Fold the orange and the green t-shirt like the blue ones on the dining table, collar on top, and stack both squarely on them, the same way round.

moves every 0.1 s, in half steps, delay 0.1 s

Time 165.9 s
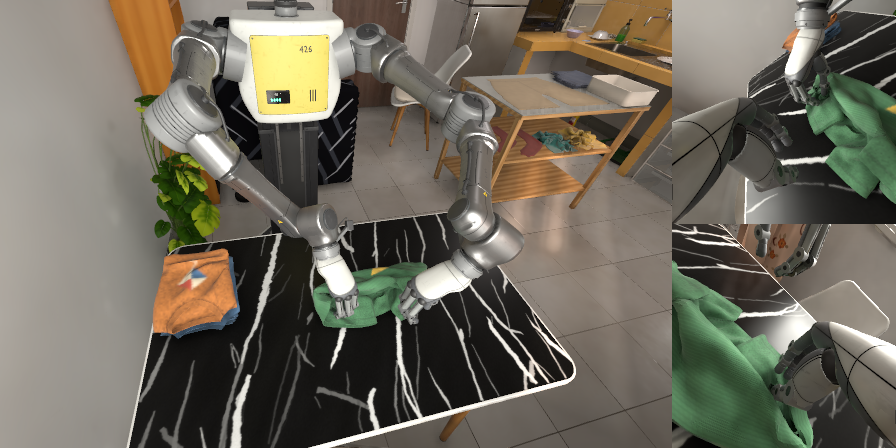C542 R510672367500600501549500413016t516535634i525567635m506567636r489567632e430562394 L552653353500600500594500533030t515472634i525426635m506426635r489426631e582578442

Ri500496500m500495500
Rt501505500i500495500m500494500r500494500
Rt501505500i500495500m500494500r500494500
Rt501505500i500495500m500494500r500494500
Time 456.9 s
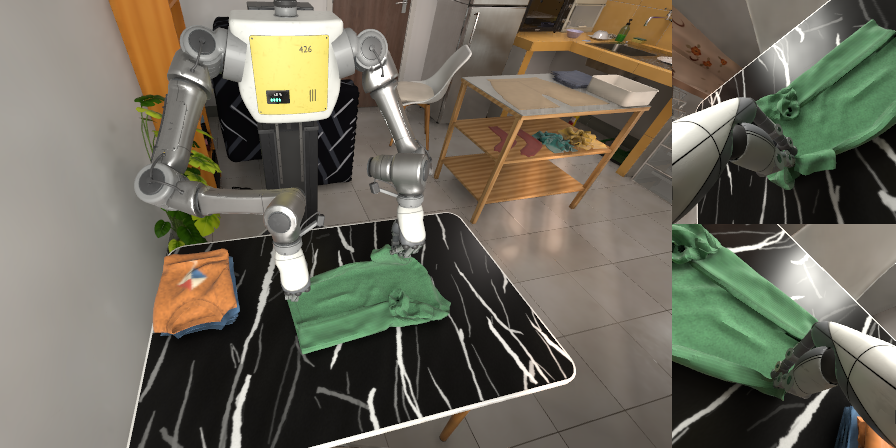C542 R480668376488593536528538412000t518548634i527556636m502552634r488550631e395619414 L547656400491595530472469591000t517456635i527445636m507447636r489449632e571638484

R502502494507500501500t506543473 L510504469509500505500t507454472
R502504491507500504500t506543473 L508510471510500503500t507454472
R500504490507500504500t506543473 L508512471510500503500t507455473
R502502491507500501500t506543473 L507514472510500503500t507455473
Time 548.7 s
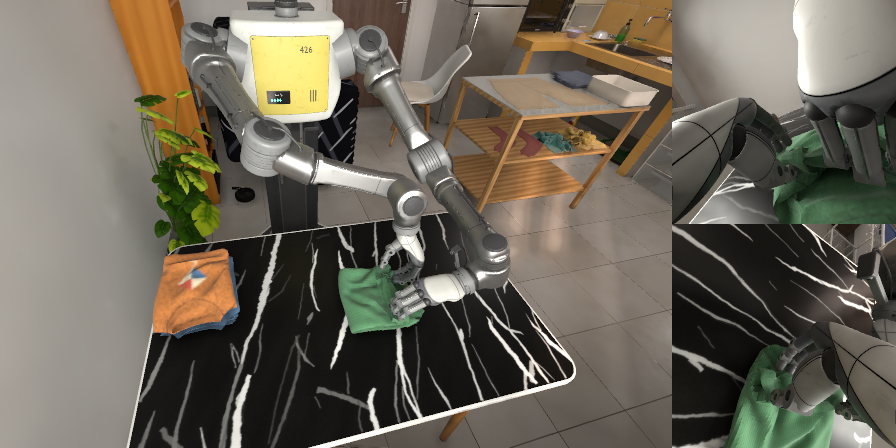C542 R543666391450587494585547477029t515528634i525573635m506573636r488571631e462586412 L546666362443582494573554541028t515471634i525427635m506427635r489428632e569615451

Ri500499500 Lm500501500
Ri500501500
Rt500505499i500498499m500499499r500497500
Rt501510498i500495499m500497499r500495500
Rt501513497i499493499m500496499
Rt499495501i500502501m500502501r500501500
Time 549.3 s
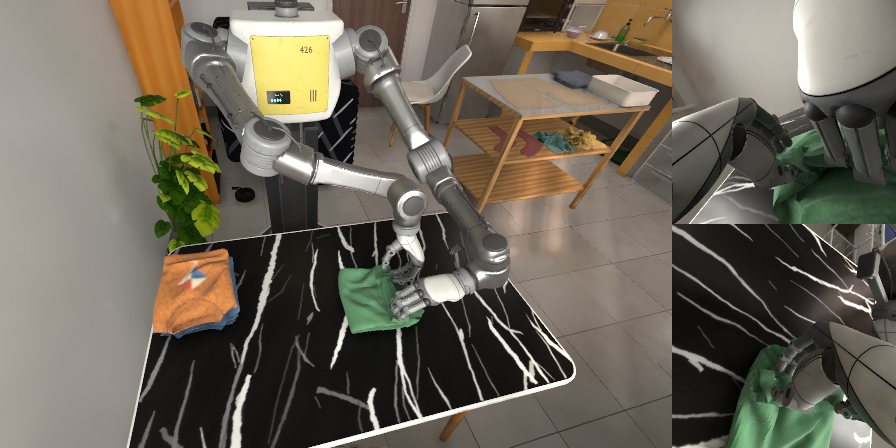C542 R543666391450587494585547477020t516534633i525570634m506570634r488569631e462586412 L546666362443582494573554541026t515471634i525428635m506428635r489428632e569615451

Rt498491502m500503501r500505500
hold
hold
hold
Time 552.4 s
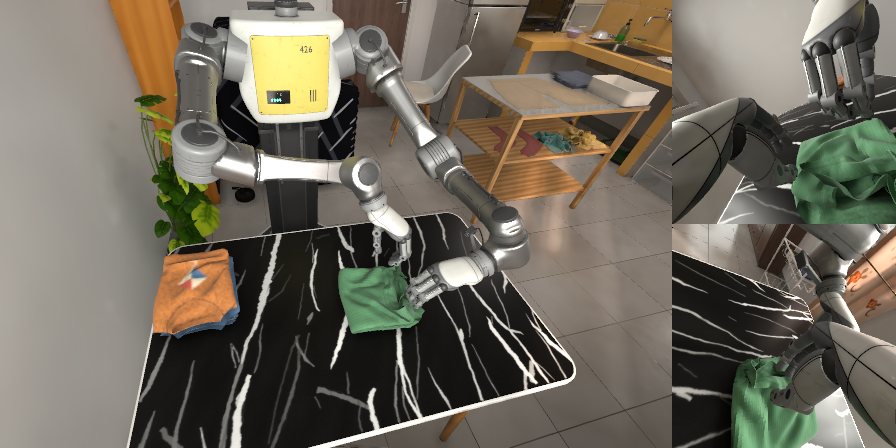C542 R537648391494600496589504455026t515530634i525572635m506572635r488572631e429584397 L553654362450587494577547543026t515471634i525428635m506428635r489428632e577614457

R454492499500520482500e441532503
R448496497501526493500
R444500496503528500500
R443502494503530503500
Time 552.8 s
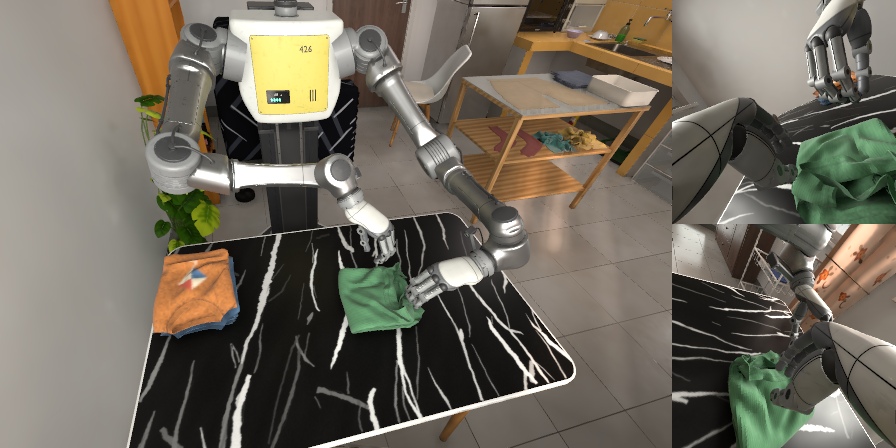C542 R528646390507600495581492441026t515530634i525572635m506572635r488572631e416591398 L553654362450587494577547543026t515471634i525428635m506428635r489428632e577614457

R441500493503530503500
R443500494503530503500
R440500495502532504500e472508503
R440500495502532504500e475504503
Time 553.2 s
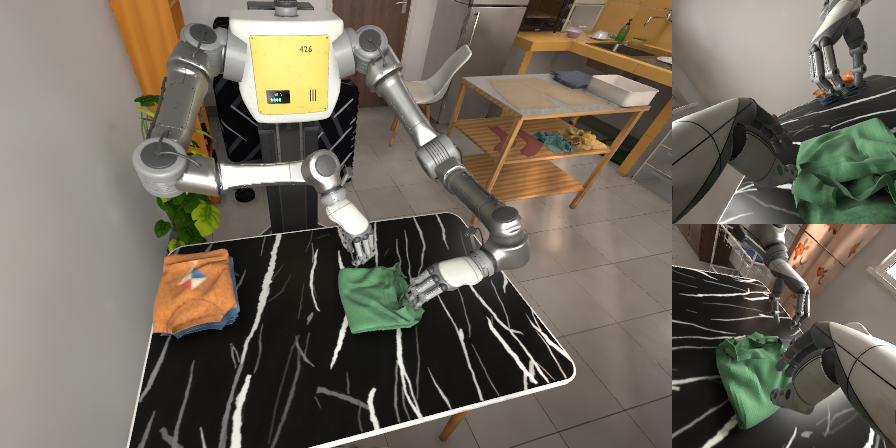C542 R516647389505600497566494425026t515530634i525572635m506572635r488572631e408595399 L553654362450587494577547543026t515471634i525428635m506428635r489428632e577614457

R441500493502530504500
R441500493503530503500
R443500494503530503500
R441502493502530504500
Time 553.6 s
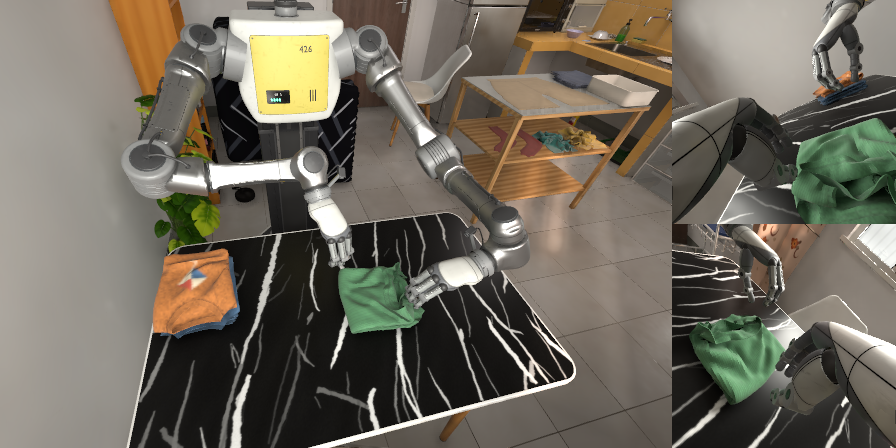C542 R503647387503600498547497412026t515530634i525572635m506572635r488572631e401597400 L553654362450587494577547543026t515471634i525428635m506428635r489428632e577614457

R441502493502532504500e478504505
R444500496503530503500
R466500498503518503500
hold
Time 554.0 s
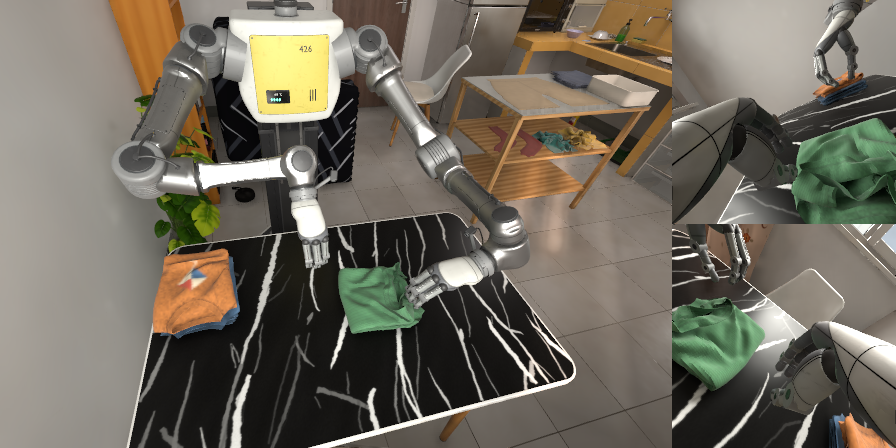C542 R491648386501600500526499403026t515530634i525572635m506572635r488572631e395598402 L553654362450587494577547543026t515471634i525428635m506428635r489428632e577614457

R497498500
hold
hold
Le512482495
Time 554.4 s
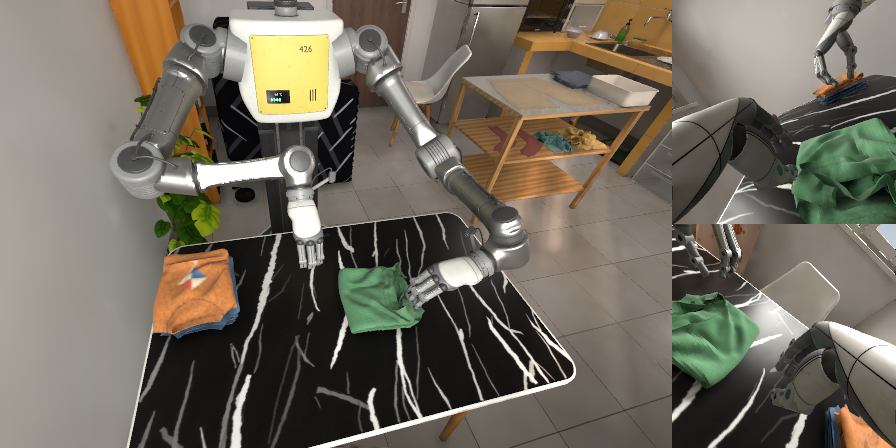C542 R490648385500600500523500403026t515530634i525572635m506572635r488572631e394598402 L553654362450587494577547543026t515471634i525428635m506428635r489428632e577614457

Le524472496
Le524468493
Rt500499500i500501500m500501500r500501500 Lt500502500i500498500m500498500r500498500e519470492
R503500503500510500500t499496500i500504500m500505500r500505500 L489494501498504496500t499505500i500495500m500495500r500495500
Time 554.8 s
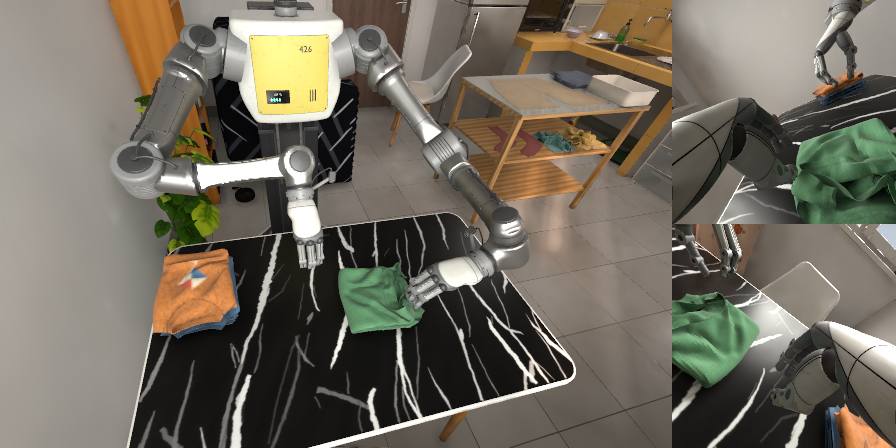C542 R490648386500600500523500403026t515530634i525572635m506572635r488572631e395598402 L553654362450587494577547543026t515471634i525428635m506428635r489428632e581610457

R510502503500522500500t499495500i500505500 L474492497498510490500
R516504503499528502500 L467492496497512487500
R516506503499530502500i500501500 L465494495496512486500e488486477
R517504504500530500500 L465492495496512486500e489484478
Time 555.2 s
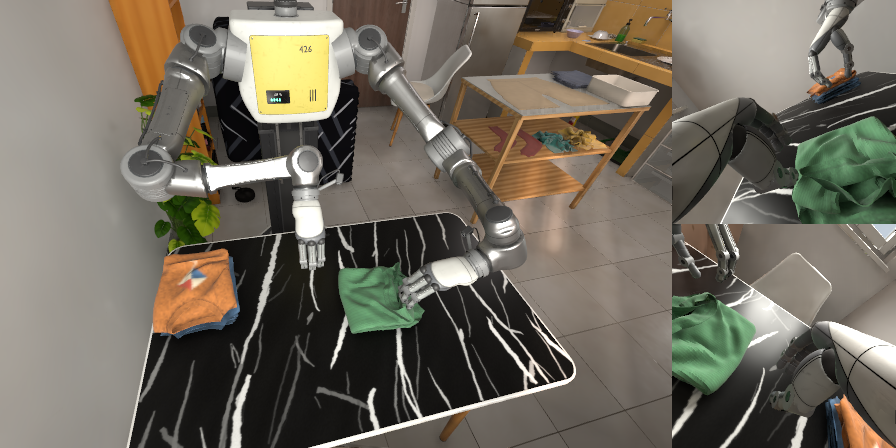C542 R492648386500600500510500401035t514525634i525577635m506576635r488577631e401601402 L549653362455589496582543538035t514475634i525423635m506424635r489423632e582607455

R516504503500530500500 L465492495497512485500
R515504504499530502500 L465492495497514485500
R515504504499530502500e546510507 L465492495496514486500
R516504503500528500500e546498501 L464492496496512486500
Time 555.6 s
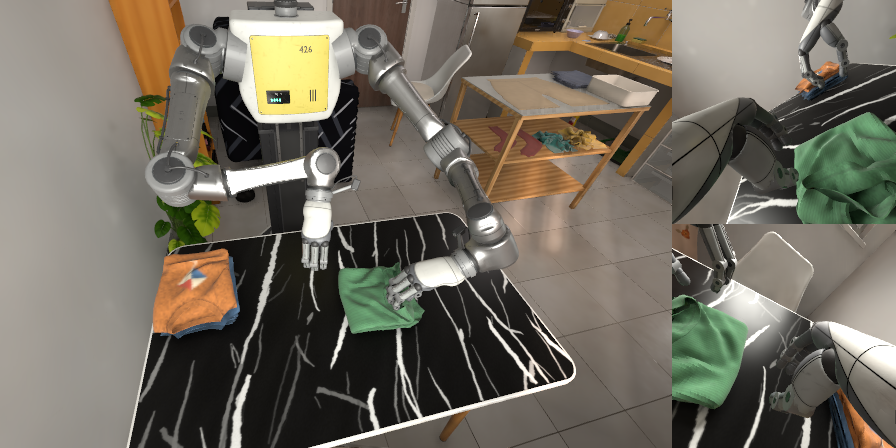C542 R496650386499600500487500401036t514525634i525576635m506577635r488577631e411606404 L543653360465594497590534529036t514475634i525423635m506423635r489423632e580604452

R516504503500528500500e544488497 L465492495496512486500
R516502503499528502500e545482496 L467492496497512487500
R514502501497530500500e545480496 L467494496497512487500
R516508503498530499500e545478496 L463502495497512485500
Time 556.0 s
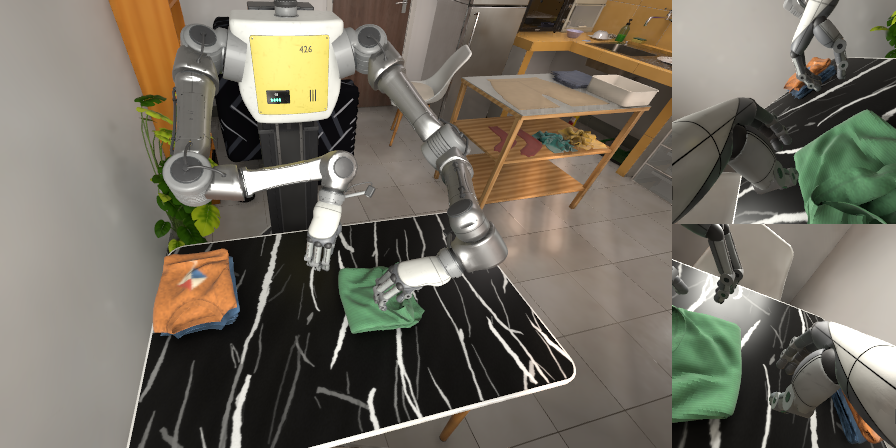C542 R499651386499600501466500406036t514525634i525576635m506577635r488577631e420604404 L536652359474597497595526519036t514475634i525423635m506423635r489423632e577602448

R519516502500528500500e547476497 L458510497500512484500
R520522501500528500500e548480501 L459518500500512484500
R522526502500530500500e549490506 L456524500499512486500
R520526504500530500500e549492509 L456526500500512484500
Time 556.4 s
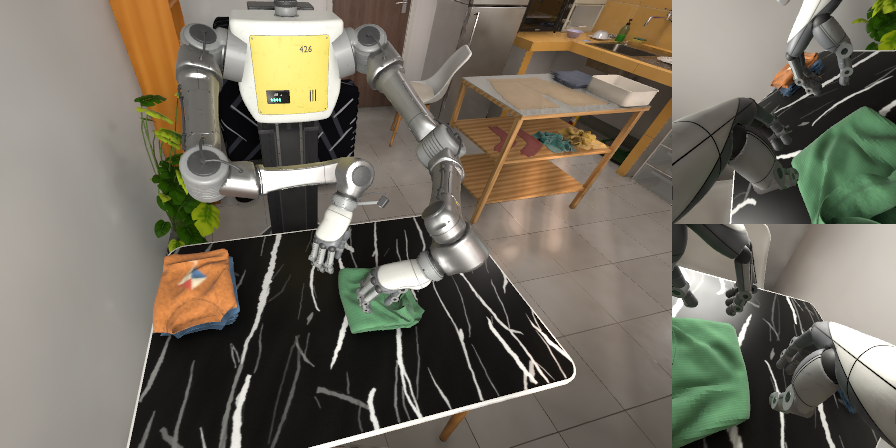C542 R504655386499600500446500416036t514525634i525576635m506577635r488577631e430600404 L528654358485599499598515510036t514475634i525423635m506423635r489423632e572601443

R520526504500528500500e548490511 L456526500501512486500
R520526501500528500500e548488511 L456524500501512486500
R519526502500528500500e547488512 L458526501500512484500
R513514503498520499500e534492509 L470516502499508489500
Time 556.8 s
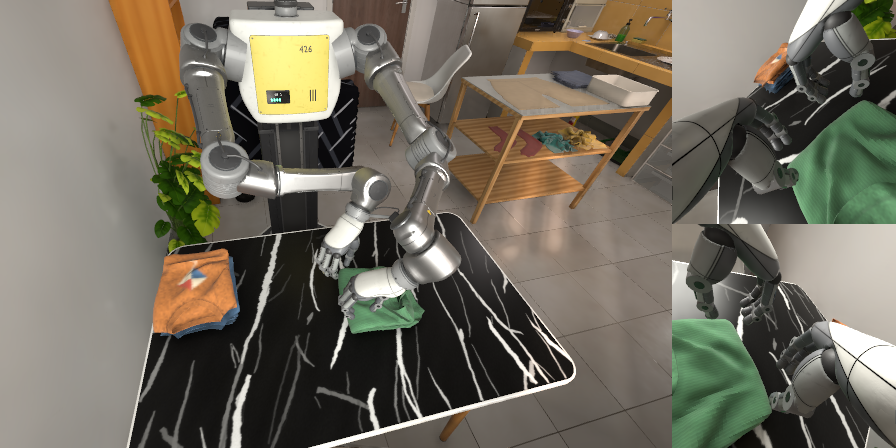C542 R509661386499600501428500430036t514525634i525576635m506577635r488577631e440598406 L520661357495600500600505501036t514475634i525423635m506423635r489423632e563601439

hold
L497498503
R497498500
hold
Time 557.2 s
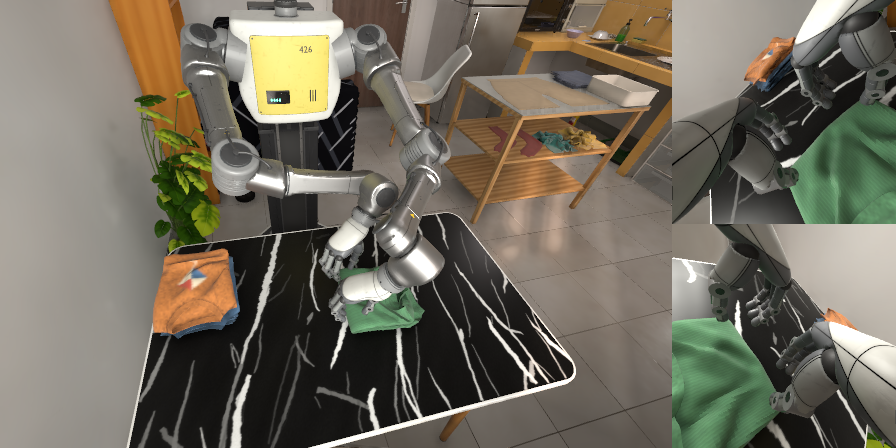C542 R510663387499600500422499437036t514525634i525576635m506577635r488577631e444597407 L516663357500600500600500497036t514475634i525423635m506423635r489423632e560601437

hold
R499498502
L499500502
hold
hold
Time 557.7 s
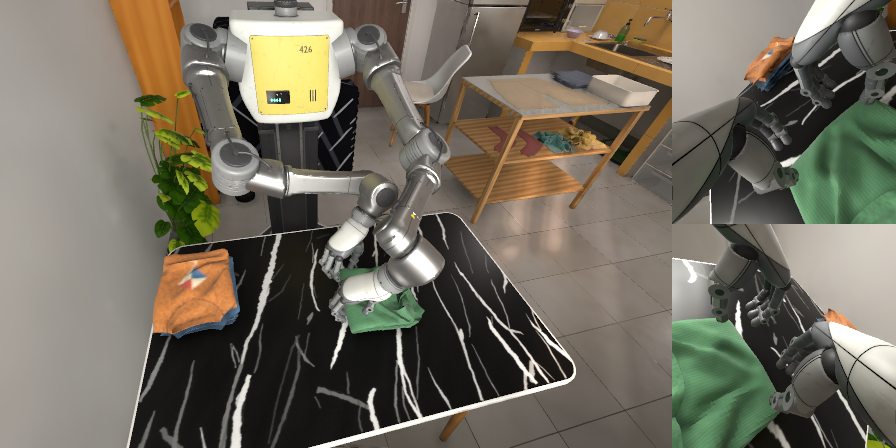C542 R511663386499600500423499437036t514525634i525576635m506577635r488577631e444597407 L517664357500600500600500497036t514475634i525423635m506423635r489423632e560601437

hold
R499512502500498500500e504492498 L497510503
R497526500501496498500e504486495 L497524503
R496530499501496498500e503494500 L497532503
R494532501500496500500e502506504 L496530502
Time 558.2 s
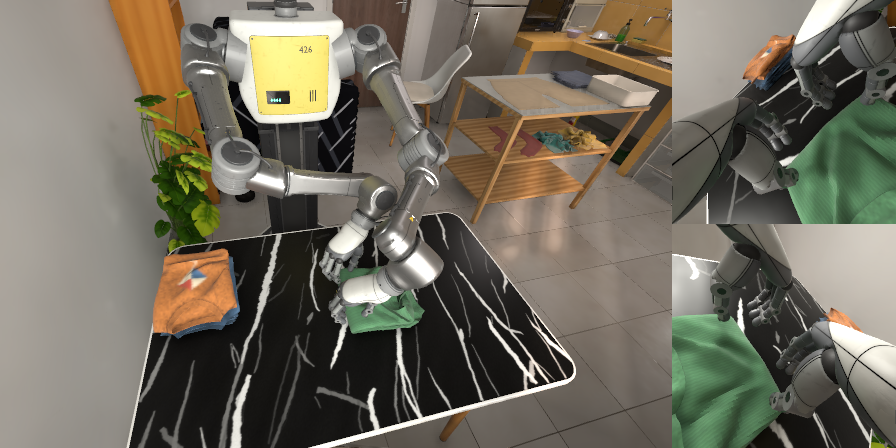C542 R511666386500600500424500435036t514525634i525576635m506577635r488577631e445596406 L517666357500600500600500497036t514475634i525423635m506423635r489423632e559602437

R495532503498494499500 L497530503
R496528502 L497528503
R497516500500498500500 L497516503
R499504502500498500500
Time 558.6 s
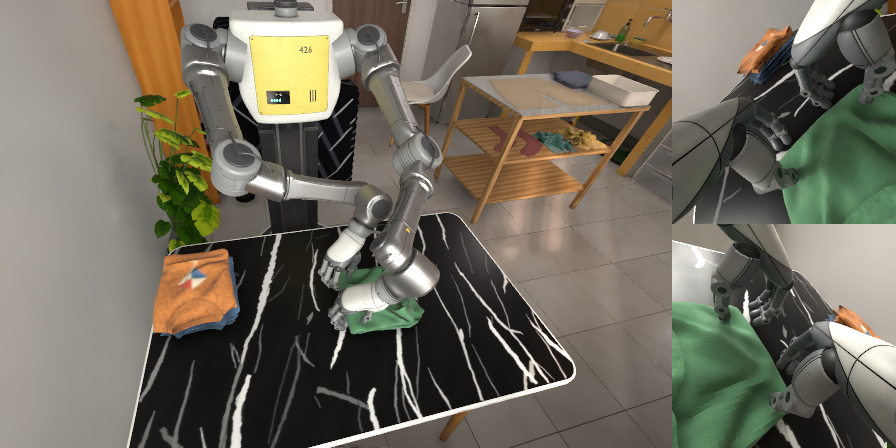C542 R510674386500600500426500433036t514525634i525576635m506577635r488577631e445598407 L516673357500600500600500497036t514475634i525423635m506423635r489423632e555604436

hold
hold
hold
R497500500
R497502500
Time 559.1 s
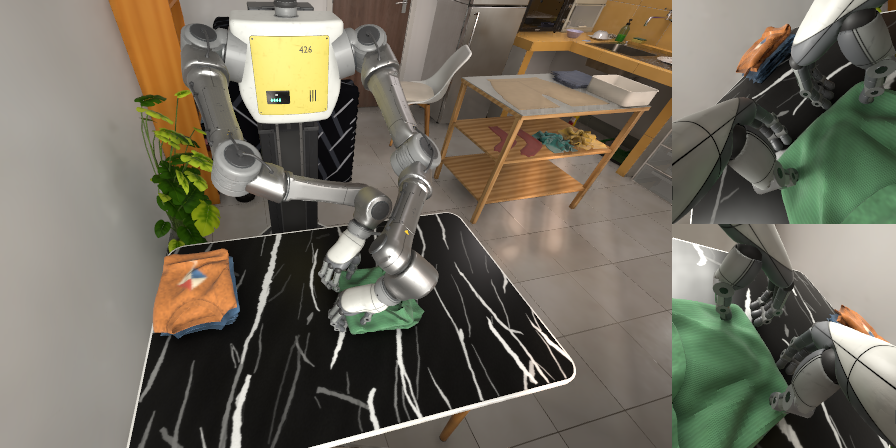C542 R510674386500600500426500432036t514525634i525576635m506577635r488577631e445598408 L516674357500600500600500497036t514475634i525423635m506423635r489423632e555604436

R499502502 L497500503
R497504503
R497504503t500501500
R499504502 L499500504
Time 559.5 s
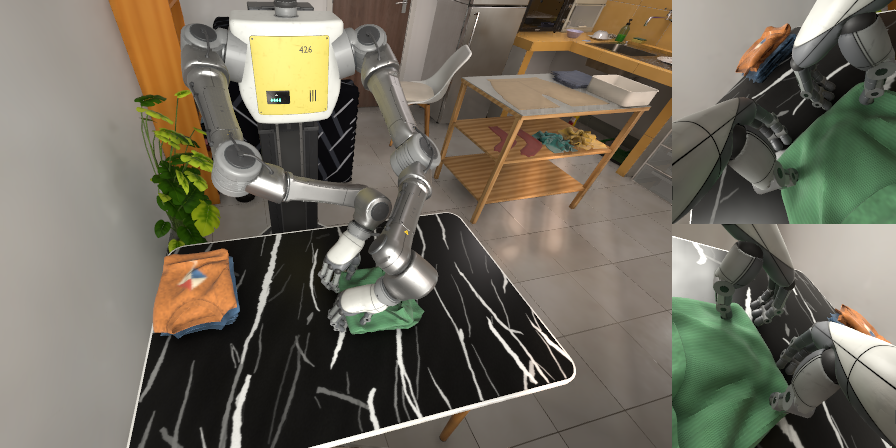C542 R510675386500600500426500432036t514525634i525576635m506577635r488577631e445599408 L516674357500600500600500497036t514475634i525423635m506423635r489423632e555604436

hold
L499500502
R497502500 L499500502
R497504500 L497502503
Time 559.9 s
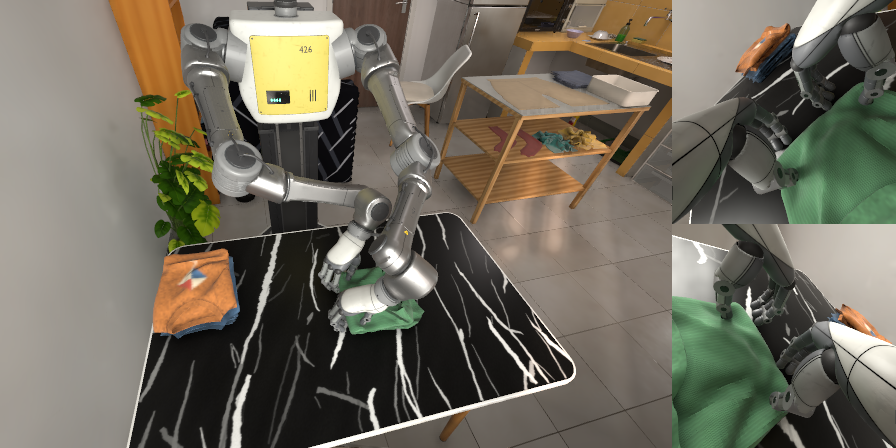C542 R510675386500600500426500432035t514525634i525576635m506577635r488577631e445599408 L516675357500600500600500497036t514475634i525423635m506423635r489423632e554604436

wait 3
Rt500501500i500499500m500499500r500498500 Lt500498500i500501500m500501500r500503499
Rt501505500i500495500m500495500r500495500 Lt501495500i500504500m500505500r500506499
Rr500495500 Li500504500
R497504503i500495500m500495500r500495500 Lt501495500i500504500m500505500r500504500
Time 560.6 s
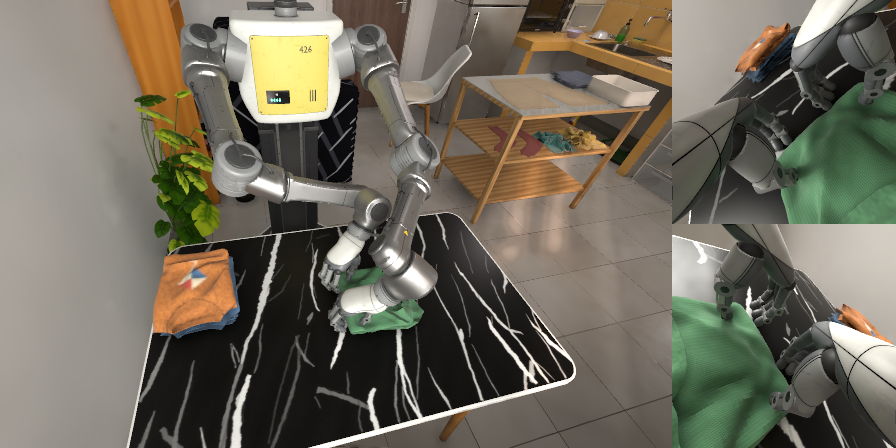C542 R510676386500600500426500432033t514525634i525575635m506575635r488575632e445599408 L516675357500600500600500497033t514474634i525425635m506425635r489426631e554604436

Rt501505500i500495500m500495500r500495500 Lt501496500i500504500m500505500r500504500
R497504500t501505500i500495500m500495500r500495500 Lt501496500i500504500m500505500r500504500
Rt501505500i500495500m500495500r500494500 Lt501495500i500505500m500505500r500504500
Rt501506500i500495500m500495500r500494500 Lt501495500i500505500m500505500r500504500
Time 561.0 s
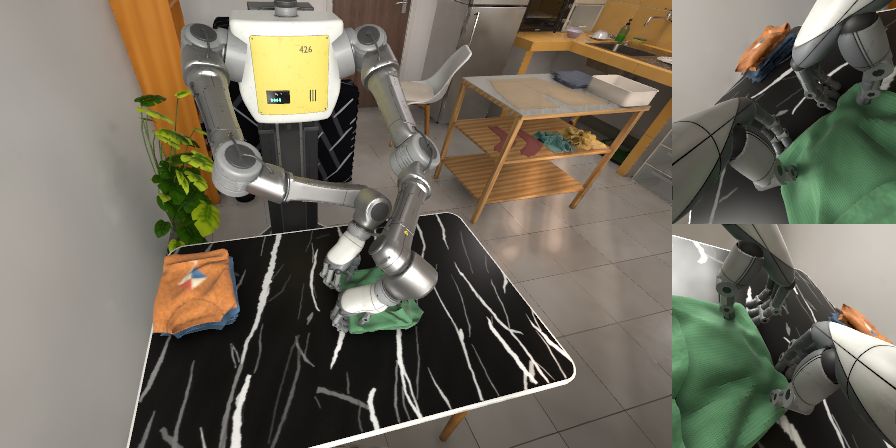C542 R510676386500600500426500432024t515529635i525568636m506568635r488568632e445599408 L516675357500600500600500497023t515471634i525430635m506432635r489432631e554604436

Rt501506500i500494500m500495500r500494500 L497502503t501494500i500505500m500505500r500504500
Rt501507500i500494500m500495500r500494500 Lt501494500i500505500m500505500r500504500
Rt500502500i500494500m500495500r500494500 Lt501493500i500505500m500505500r500504500
Rt500501499i500493499m500495500r500494500 Lt501492500i500506500m500505500r500504500
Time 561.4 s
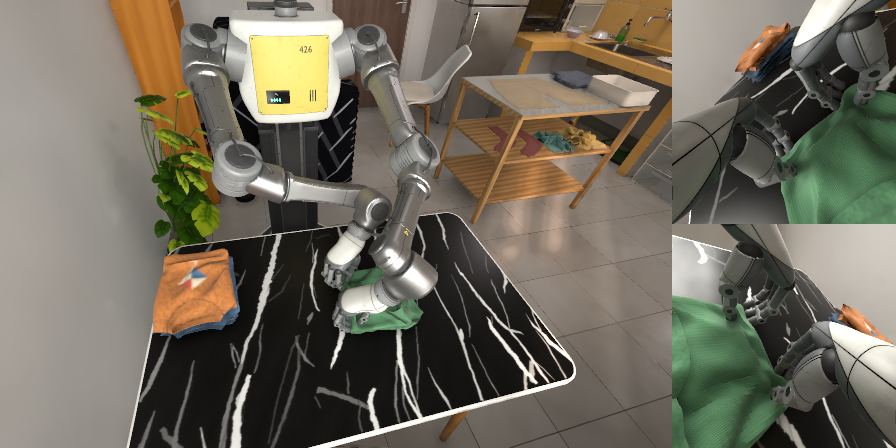C542 R510675386500600500426501432014t515532635i525562636m506562636r488560632e445599408 L516675357500600500600500497014t515468635i525436636m506438636r489437631e554604436

Ri500493499m500494500r500494500 Lt501491499i500506499m500506499r500504500
Ri500493499m500494499r500495500 Lt501497498i500507499m500506499r500504500
Ri499494499m500494500 Lt500498499i500507500m500506500r500504500
Rt502518495i497491496m500496497 Lm500506499r500504500
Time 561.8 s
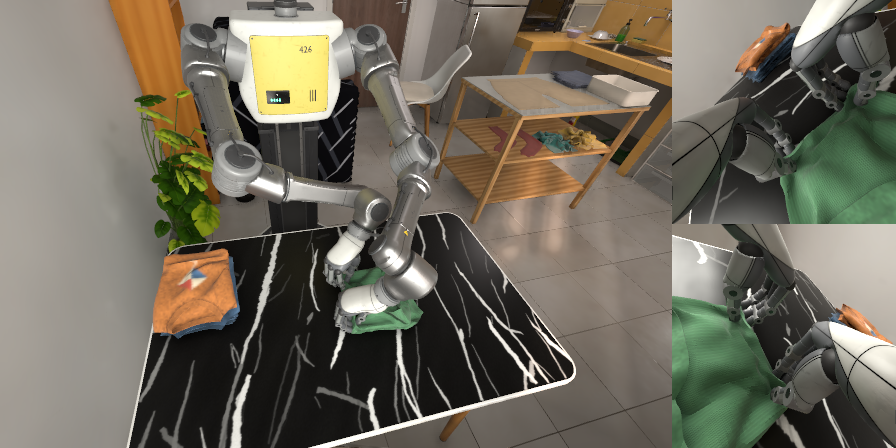C542 R510676386500600500426500432010t515531635i526557636m506556636r488554632e445599408 L516675357500600500600500497006t516463635i525440636m506442636r489442631e554604436

Rt504535487i495483492m500492495 Li499507499m500506499r500505500
Rt507547476i494476486m499488492 Lt502480494i497510496m499507496
Rt506544477i494477487 Lt505463484i495519491m499511493
Rt506544477i493477487m498485492 Lt507450473i493525486m499516490
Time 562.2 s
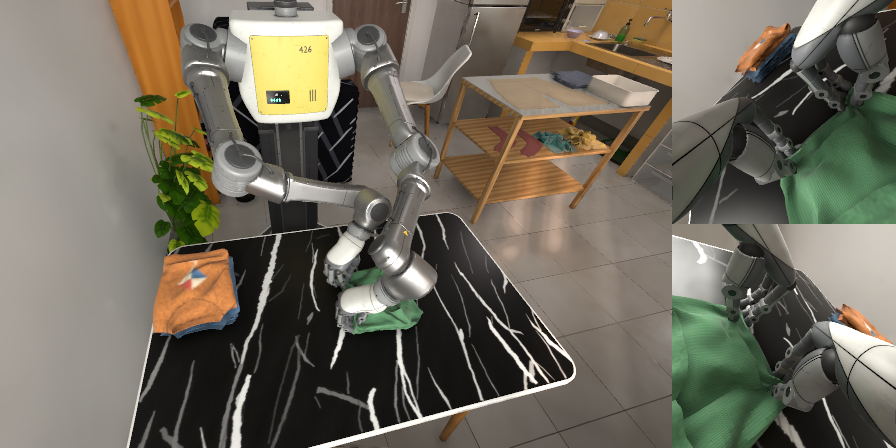C542 R510676386500600500426500432002t516536634i525553635m507555636r488552632e445599408 L516675357500600500600500497003t516465635i525447635m507446637r489447631e554604436

Rt506544477i493475487m498484492 Lt507451474i494526486
R497504503t506544477 L499502502t507453474
Rt506544476m500483491 Lt507453474
R497506503t506546476i492474486m499482491 Lt507453474m500517491
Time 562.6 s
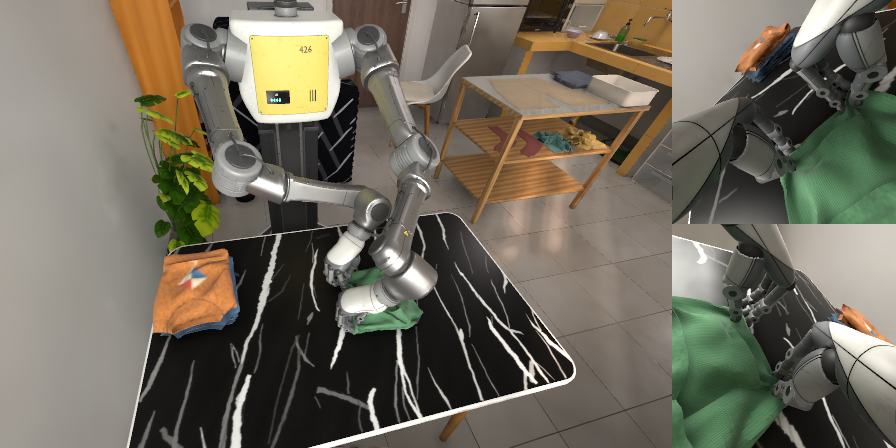C542 R510676386500600500426500432001t516537634i525553635m505555636r488552632e445599408 L516675357500600500600500497001t516462635i525445636m505446636r489448631e554604436

Rt506546476 Lt507453474
Rt507547476 Lt507453474
R499504502t507547475 Lt507453474i492528485
Rt507548475 Lt507453474
Rt507548475 Lt507453474
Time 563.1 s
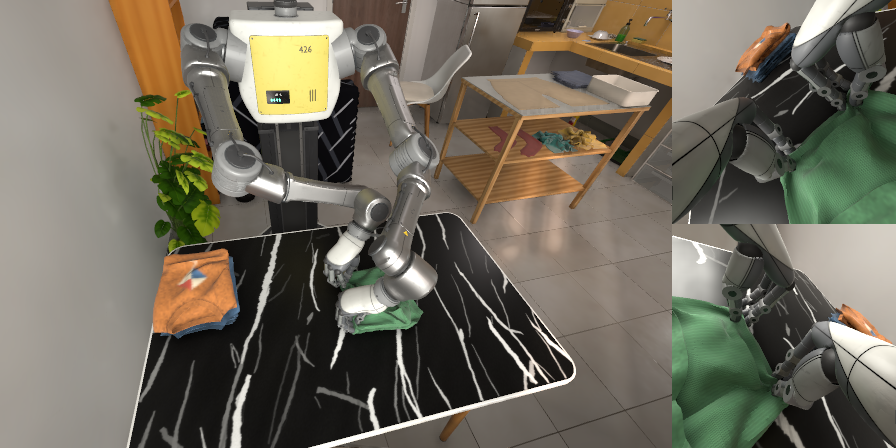C542 R510676386500600500426500433001t516536634i525552635m508555637r488552632e445599408 L516675357500600500600500497001t516462635i525445636m506445637r489448631e554604436

Rt507548475 Lt507453474
Rt507548474 Lt507453474
Rt507548474 Lt507453474
Rt507548474 Lt507453474
Rt507548474 Lt507453474
Rt507548474 Lt507453474
Rt507548474 Lt507453474
Rt507548474 Lt507453474
Rt507548474 Lt507453474
Rt507548474 Lt507453474
Rt507548474 Lt507453474
Rt507548474 Lt507453474
R497504503t507548474 Lt507453474
R497494503t507548474 L500494503t507453474
R497484503t507548474 L502482504t507453474
R499476504500498500500t507548474 L502474504t507453474
R499470504t507547474 L502470504t507453474
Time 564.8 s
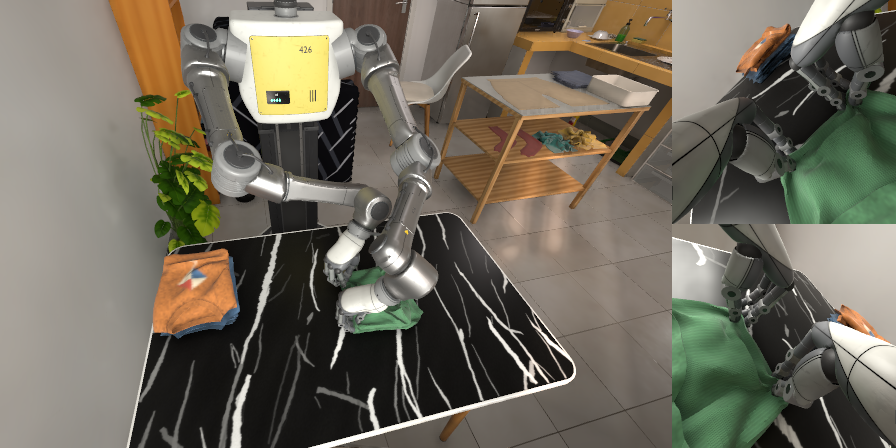C542 R510674386500600500426500433001t516537635i525552635m508556638r488552632e444599407 L516674357500600500600500497000t516462635i526445636m506445637r489448631e555604437

R500470503500498500500t507547474 L502470504500498500500t507453474
R499472502500498500500t507547474 L502472504t507453474
R500472503500496500500t507548474 L503472505500498500500t507453474
R500472503500496500500t507548474e501480493 L503472505500498500500t507453474
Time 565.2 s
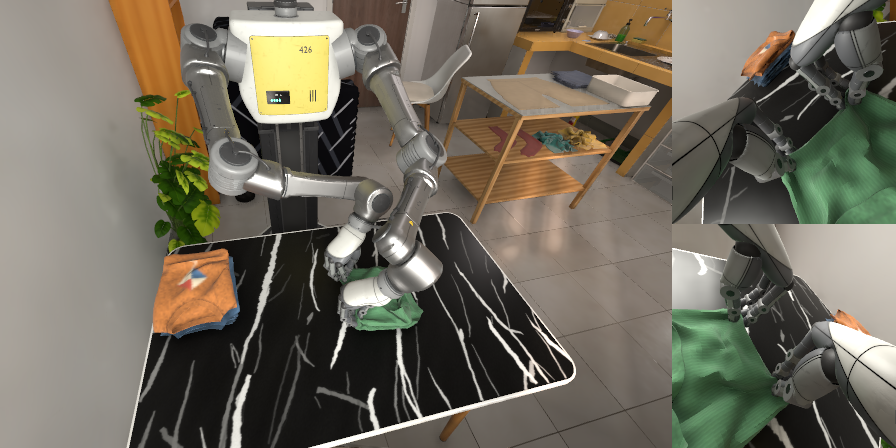C542 R510668386500600500427500431001t516537635i525552635m508556638r488552632e443596406 L517668357500600500600500499000t516462635i526445636m506445637r489448631e559603438

R500472503t507547474e502474491 L505472504500496500500t507453474
R502472504500496500500t507547474e505472491 L505472504t507453474
R502472504t507547474e503470490 L503474505500498500500t507453474
R500472503500496500500t507548474e503468490 L505472504500496500500t507453474
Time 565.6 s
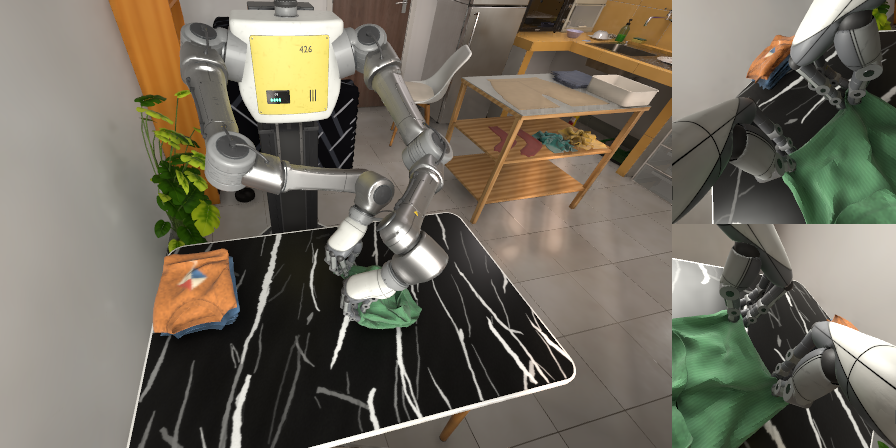C542 R511662387500600500429500430001t516537635i525552635m508556638r488552632e443591404 L519662358500600500600500501000t516462635i526446636m506445637r489448631e563602439

R500472503t507548474e505468491 L505472504t507453474
R500472503500498500500t507547474e506468492 L502472504502498501500t507453474
R500482503t507547474e504480495 L502482504t507453474
Rt507547474 L500492503500498500500t507453474
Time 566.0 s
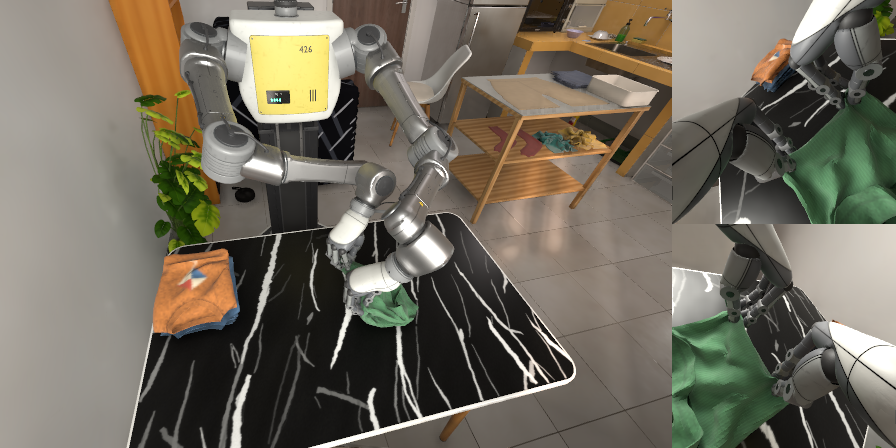C542 R511657387500600500430500428001t516537635i525552635m509556638r488552632e444584402 L520657358500600500600500503000t516462635i526446636m506445637r489448631e566600440

Rt507547474 Lt507453474
Rt507547474 Lt507453474
Rt507547474 Lt507453474
R497498500500498500500t507547474 Lt507453474
Rt507547474 Lt507453474
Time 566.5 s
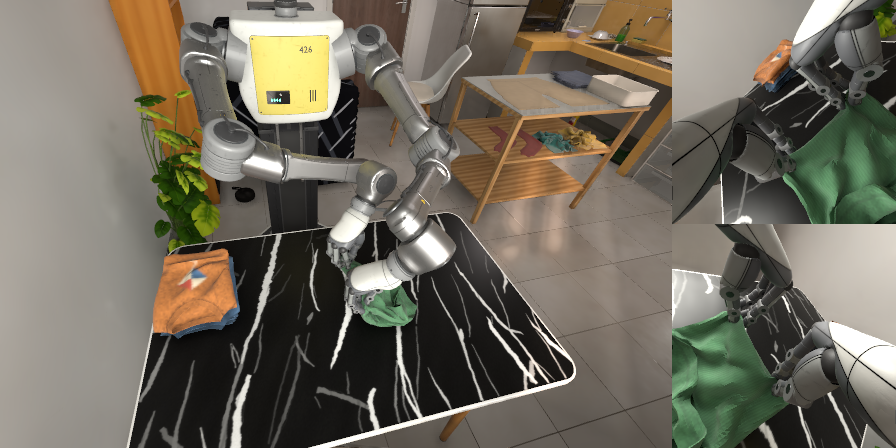C542 R512656387500600500431500428001t516537635i525552635m509556638r488552632e444583401 L520656358500600500600500504000t516462635i526446636m506445637r489448631e567600440

R499488502500498500500t507547474e504488498 L500488503t507453474
R502474504500496500500t507547474e508462494 L505474504500496500500t507453474
R503464505500494500500t507547474e506456492 L509464505498494499500t507453474
R505460507500494500500t507547474e508456494 L511460506498494499500t507453474
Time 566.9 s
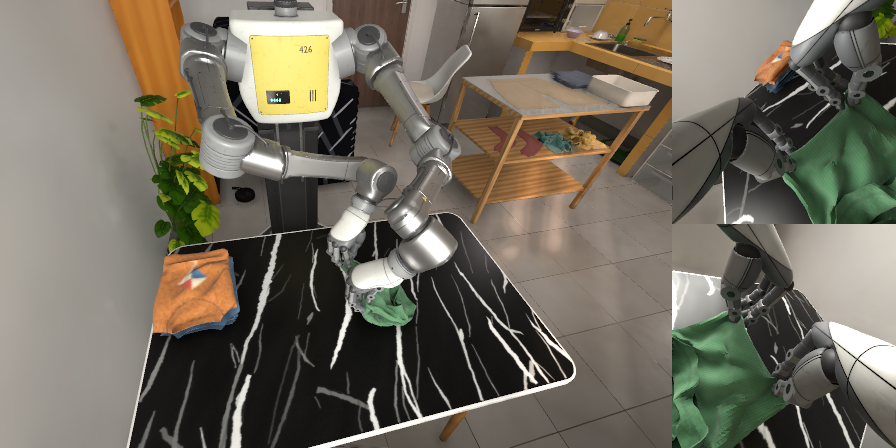C542 R512654387500600500432500427001t516537635i525552635m509556638r488552632e445579401 L521654358500600500600500505000t516462635i526446636m506445637r489448631e568599440

R503460505503494500500t507547474e508448494 L511460506500494500500t507453474
R502460504503492500500t507547474e505450494 L509460508500494500500t507453474
R502460504500492500500t507547474e501464496 L511460506500494500500t507453474
R503460505500494500500t507547474e500472497 L509462505500494500500t507453474
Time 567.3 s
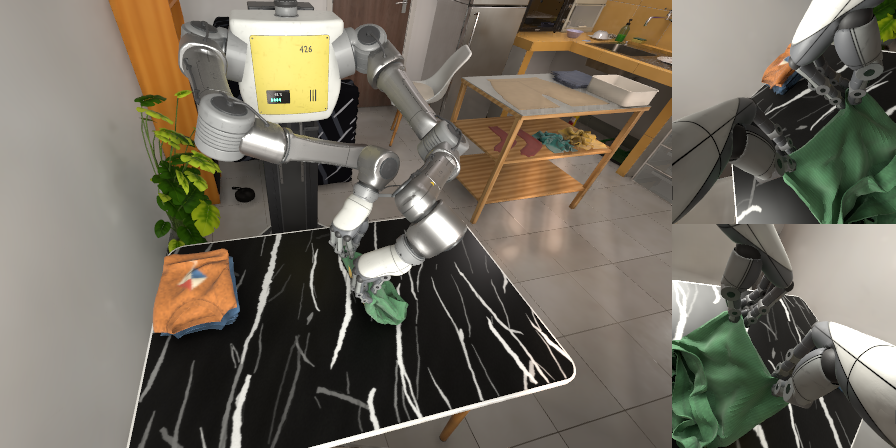C542 R513646388500600501436500423001t516537635i525552635m508556638r488552632e446568399 L523645360500600500600500510000t516462635i526446636m506445637r489448631e573597442

R503460505500494500500t507547474e501468498 L511462506500494500500t507452474
R503462505500492500500t507547474e506454499 L511460506500494500500t507452474
R499462504500490500500t507547474e501450498 L506460505500492500500t507452473
R489462501502488501500t507547474e487462494 L501464506501488498500t507452473e503490497
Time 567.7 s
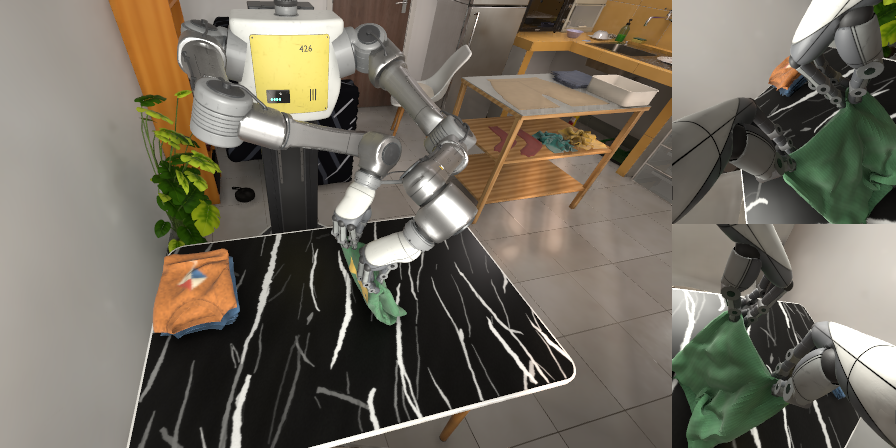C542 R514637388500600500440500420001t516537635i525552635m508556638r488552632e446560399 L526637360500600500599500514000t516462635i526445636m506445637r489448631e577594444

R483462496502486501500t507547474e476470491 L496462505501486498500t507452473e512486502
R480466496501486498500t507547474e474474491 L492466506500486500500t507452473
R480464496501484498500t507547474e471472492 L493464505500484500500t507452473
R478462498500484500500t507547474e466476491 L493464505500484500500t507452473
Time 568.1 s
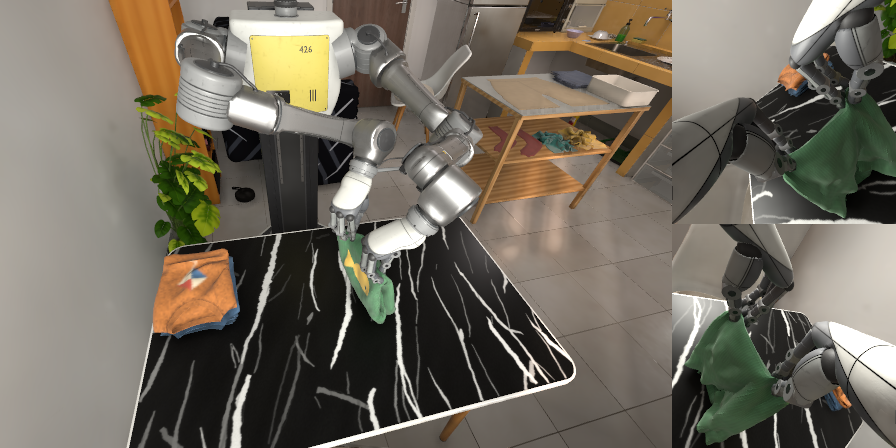C542 R512630388500600501448500415001t516537635i525552635m508556638r488552632e442552397 L526630361500600500597500524000t516461635i526445636m507444637r489448631e581592445

R478464498500484500500t507547474e468478492 L495464506500484500500t507452473
R478464498500484500500t507547474 L492464506500484500500t507452473
R480464496500484500500t507547474 L492464506500484500500t507452473
R480464496500486500500t507547474 L493464505500486500500t507452473
